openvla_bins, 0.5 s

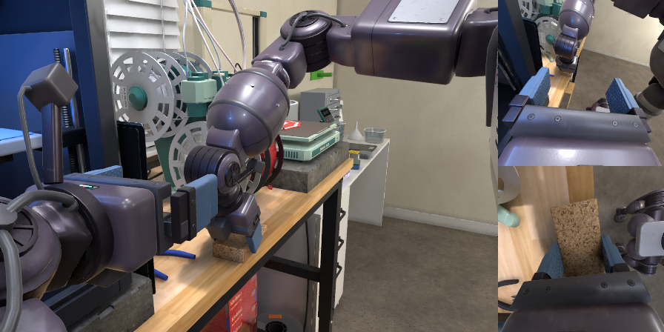R -21 132 701, 21 73 66, 91 11 -41, 61. L -87 25 360, 34 -20 92, 94 8 -34, 94. Camera 1270, -1 -96 -28

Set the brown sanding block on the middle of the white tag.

128 104 121 128 128 128 135 128 128 128 128 128 128 255
